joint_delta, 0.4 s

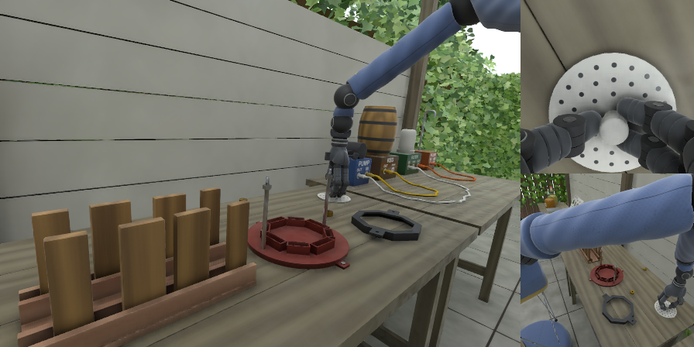R joints -38 123 2 104 -45 16 -8, 617 -668 27, 0 1 -100, -65 76 1, 12, tips 0 -16 174, 15 18 176, -15 18 176. Torso joints 642. Base. Camera 326 368 297, 51 -84 -20, -85 -53 6

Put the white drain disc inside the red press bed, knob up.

R526504493508487510502488t500522489i500482493m500480493 B500500500
